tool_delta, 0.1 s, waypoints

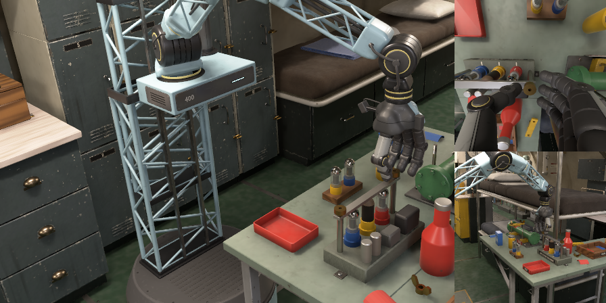R 341 657 1144, 0 100 0, 77 0 64, 32, tips 0 -29 176, 30 26 178, 0 27 179, -30 26 178. Camera 826, -4 45 89, 100 9 0

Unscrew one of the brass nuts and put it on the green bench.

R500499500500500569499t500500500i500500500m500499500r500499500
